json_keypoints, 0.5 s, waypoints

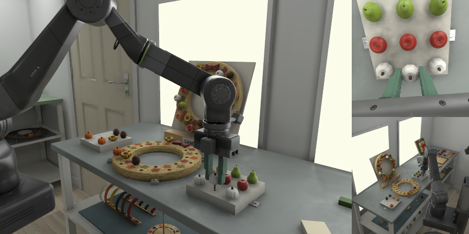R 337 -552 66, 0 0 -100, -24 -97 0, 29. Base. Camera -280 -783 384, 85 48 -23, 49 -87 0
{"arm": {"points": [337.0, -551.9, 186.3, 343.1, -528.5, 66.2, 331.1, -576.0, 66.4]}, "base": [0.0, 0.0, 0.000]}

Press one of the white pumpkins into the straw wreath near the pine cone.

{"arm": {"points": [355.6, -466.0, 223.9, 360.1, -447.1, 104.0, 350.8, -484.3, 103.9]}, "base": [-0.1, -0.4, 0.000]}
